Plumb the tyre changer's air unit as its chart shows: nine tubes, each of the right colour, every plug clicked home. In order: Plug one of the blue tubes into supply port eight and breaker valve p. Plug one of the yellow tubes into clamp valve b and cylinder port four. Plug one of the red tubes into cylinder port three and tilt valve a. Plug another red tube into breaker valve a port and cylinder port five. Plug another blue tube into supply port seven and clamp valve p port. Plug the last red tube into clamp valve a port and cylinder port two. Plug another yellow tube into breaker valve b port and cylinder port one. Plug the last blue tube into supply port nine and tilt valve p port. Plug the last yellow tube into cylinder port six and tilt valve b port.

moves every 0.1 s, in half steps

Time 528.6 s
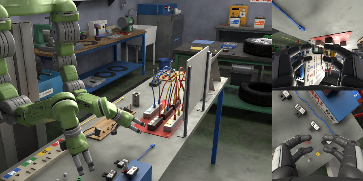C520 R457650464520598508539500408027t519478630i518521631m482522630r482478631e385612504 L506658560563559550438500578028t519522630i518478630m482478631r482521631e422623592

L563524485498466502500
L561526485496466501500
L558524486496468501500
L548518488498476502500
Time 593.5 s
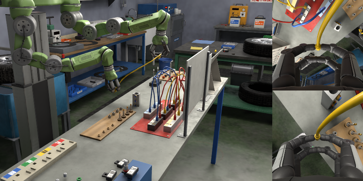C520 R465654676517598511550501414009t519487631i518512631m482504629r482494629e379604652 L534602691496598520402500478009t519513630i518488630m482495629r482505629e466554705

R487488475498510500500i498470475 L467532491479468493500t499488492i498520487m500517488r500484489
R489484475498510502500t499519486i498471475 L467526493479468493500t500492494i498515491m500512492r500489493
R489484475500510502500i498471475 L462526494479468493500t500491494i498515490r500488492e466552525
R489486475500510502500i498471475 L458526495481468492500t500489493i498518488m500515489r500485490
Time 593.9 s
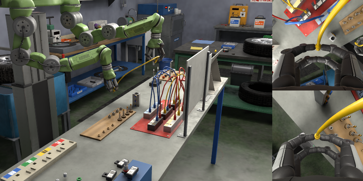C520 R463651671518598509544501410009t520487631i518512631m482504629r482494629e377604650 L528609689499600504411501455009t518513630i518488630m482495629r482505629e458564710

R491486475500508500500i498471475 L453528500481468492500t500487492i498520486m500517487r500483488
R491484475500508500500i498471475 L451526501482468490500t500485490i499523483m500520484r500480485
R491486475500510502500i498471475 L446528504484468490500t500483489i499525481m500522482r500478483
R492484474498510502500i499471475 L443526506486466489500t500482487i499527478m500524479r500476480
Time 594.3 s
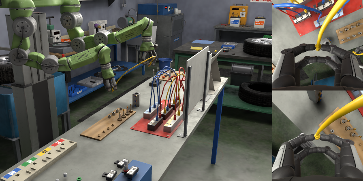C520 R462648666517598508537501407009t519487631i518512631m482504629r482494629e376604649 L518615689508599492424501435009t518513630i518488630m482495629r482505629e444576716

R492486474498510500500i499471475 L443526506486466489500i499527478
R494486474500510500500i499471475 L444528504487468487500i499527478e428564521
R494484474500508500500i499471475e497488495 L446528504487468487500i499527478e430576519
R494486474500508502500 L446528504489468487500i499528478
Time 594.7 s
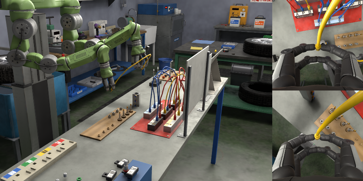C520 R461646661518598507532501405009t519487631i518512631m482504629r482494629e375603648 L508620690520597486440501420009t518513630i518488630m482495629r482505628e428591721

R495484476498508502500 L446526502489468485500i499528478
R495486476498510500500 L444530504491466484500i499528478
R494486474500510500500 L446528504491466484500i499528478
R494484474500508500500 L446526504492468482500i499528478
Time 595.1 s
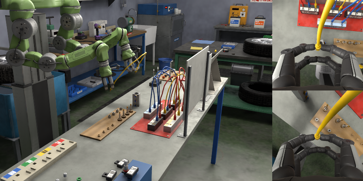C520 R460642655518598505524501403009t519487631i518512631m482504629r482494629e374600646 L496626691538592486464500407009t518513630i518488630m482495629r482505628e410601725

R495486474500508500500 L448528503494468482500i499528478
R497486477500508500500 L448528503496468483500i498528478
R497486475500508502500 L448528503496468481500i498528478
R497486475498508502500 L450526505498468481500i498528478
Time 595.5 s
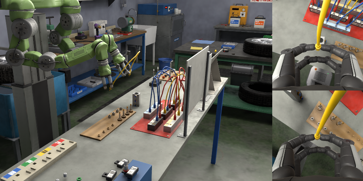C520 R460640650517598504519501402009t519487631i518512631m482504629r482494629e374598645 L487631692551586492485500401009t518513630i518488630m482495629r482505628e393608732

R496488481498508500500 L460520505500474484500i498528478
R497490487 L470514504499482487500i498528478
R497494493500502500500 L484508500499490494500i498528478
R498498498 Lt500485490i498524483m500520484r500480485
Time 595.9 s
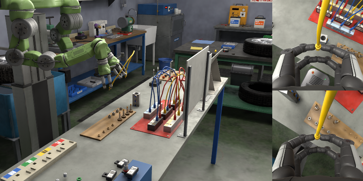C520 R459638647517598503516500401009t519487631i518512631m482504629r482494629e374598644 L481635693559580499499500400009t518513630i518488630m482495629r482505628e386610737

Lt500489493i498519488m500516489r500485490
Lt500492495i498514492m500511493r500490494
L498498502i498514492
Li498514491
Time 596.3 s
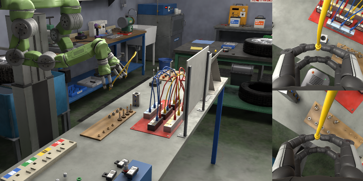C520 R460638647517598503515500401009t519487631i518512631m482504629r482494629e374598644 L481635693559581500499500400009t518513630i518488630m482495629r482506629e386610737

R496498501 L498500502i498514491
R496498501 L500500502i498514491
L500500500i498514492
Li498514492
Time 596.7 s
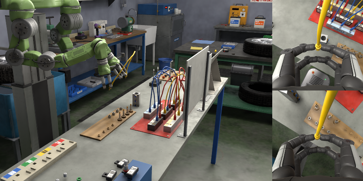C520 R459638647517598503515500401009t519487631i518512631m482504629r482494629e374598644 L481635693559581500499500400009t518513630i518488630m482495629r482506629e386610737

Li498514491
Lt501492495i498514491
R498498502 Li498514491
Li498514492
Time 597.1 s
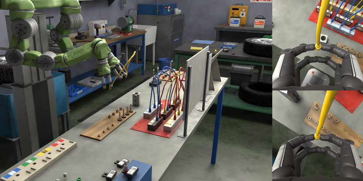C520 R459638647517598503516500401009t519487631i518512631m482504629r482494629e374597644 L481635693559581500499500400009t519514630i518488630m482495629r482506629e386610737

Li498513492
Li498513492
Li498513492
Li498513492
Li498513492
Li498513492
Li498513492
Li498513492 B502498500
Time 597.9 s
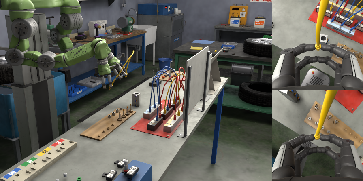C520 R459638647517598503516500401009t519487631i518512631m482504629r482494629e374597644 L481635693559581500499500400009t519513630i518488630m482495629r482506629e386610737

Li498513492 B507493500
Li498513492 B513486500
Li498513492 B519479500
Li498513492 B525473500
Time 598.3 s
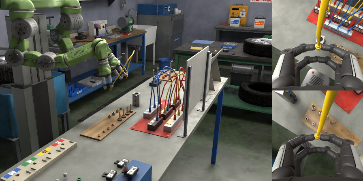C520 R461638641517598502515500401009t519487631i518512631m482504629r482494629e376598637 L483635687559581499499499400009t519513630i518488630m482495629r482506629e388610730

Li498513492 B531467500
Li498513492 B535462499
Li498513492 B539458499
Li498513492 B542455500
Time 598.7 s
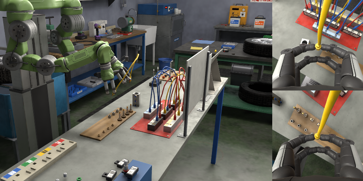C520 R466638622517598503515500401009t519487631i518512631m482504629r482494629e382598617 L488635668559581499499500400009t519513630i518488630m482495629r482506629e394610709

Li498513492 B545452500
Li498513492 B547450500
Ri501471476 Li498513492 B549448499
Ri501471476 Li498513492 B549448499
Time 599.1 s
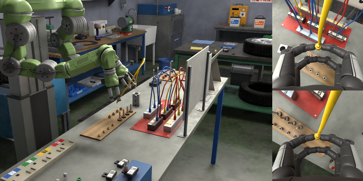C520 R476638592517598503515500401009t519487631i518512631m482504629r482494629e391597589 L498635637559581499499500400009t519513630i518488630m482495629r482506629e402610681

Ri501471476 Li499513492 B549448500
Ri501471475 Li499513492 B547449500
Ri501471475 Li499513492 B545451500
Ri502471476 Li499513492 B543454499
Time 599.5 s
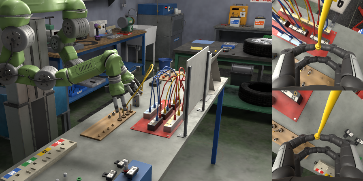C520 R483638566517598503515501401009t519487631i518512631m482504629r482494629e399597560 L505635611559581500499500400009t519513630i518488630m482495629r482506629e411610653

Ri502471476 Li499513492 B540457500
Ri502471476 Li499513492 B536462500
Ri502471476 B531467500
Ri502471476 B526472499
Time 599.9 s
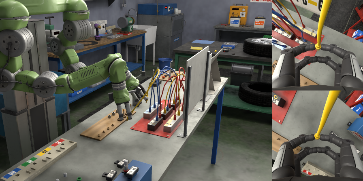C520 R490638540517598503515501401009t519487631i518512631m482504629r482494629e405597539 L513635586559581500499500400009t519513630i518488630m482495629r482506629e417610631

Ri502471476 B521478500
Ri502471476 L496498507 B515484500
Ri502471476 B509490500
Ri502471476
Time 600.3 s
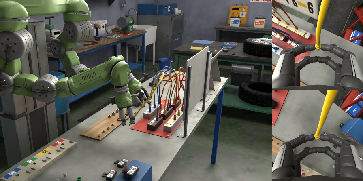C520 R493638531517598503515501401009t519487631i518512631m482504629r482494629e408597529 L515635577559581500499500400009t519513630i518488630m482495629r482506629e420610621

Ri502471476
Ri502471476
Ri502471476
Ri502471475
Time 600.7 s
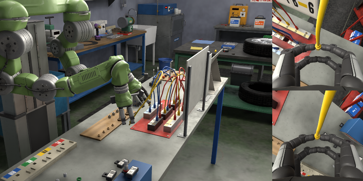C520 R493638531517598503515500401009t519487631i518512631m482504629r482494629e408597529 L515635577559581499499500400009t519513630i518488630m482495629r482506629e420610621

Ri502471475
Ri502471476
Ri502471476
Ri502471476
